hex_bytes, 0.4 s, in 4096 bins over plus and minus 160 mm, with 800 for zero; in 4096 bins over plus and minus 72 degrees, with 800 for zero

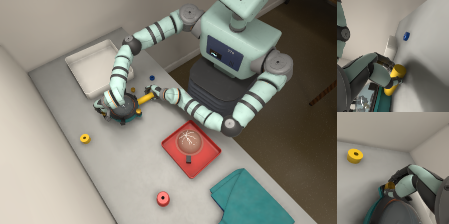R -304 893 485, 0 100 0, -91 0 41, 19, tips 13 24 104, 18 55 106, 3 55 105. L -93 955 623, -54 84 -1, 56 35 -75, 25, tips 15 -20 104, 20 -58 105, 6 -58 105. Base. Camera 979, 1 88 48, 100 -1 0

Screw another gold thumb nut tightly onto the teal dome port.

7F87F980580180143FB797F274F82880488D81B7FC85F80D8037FB7FF800800800DEB800800800800800800800800800800800800
